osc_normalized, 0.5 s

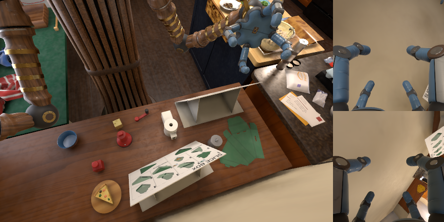R 704 -354 561, 68 69 -23, -66 72 22, 124, tips 0 -72 179, 72 0 179, 0 72 179, -72 0 179. L 519 458 614, 84 -51 19, -53 -85 4, 125, tips 0 73 179, 72 0 179, 0 -72 179, -72 0 179. Base. Camera 796 88 927, -44 16 -88, 29 96 3

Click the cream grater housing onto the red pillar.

[-0.427, 0.272, 0.065, -0.036, 0.143, 0.491, -0.28, 0.000, 0.000, 0.000, 0.000, 0.000, 0.000, 0.000, 0.000, 0.000, 0.000, 0.000, 0.000, 0.002, 0.003, -0.002, 0.000, 0.000, 0.000, -0.28, 0.000, 0.000, 0.000, 0.000, 0.000, 0.000, 0.000, 0.000, 0.000, 0.000, 0.000, 0.000, 0.000, 0.000, 0.000]
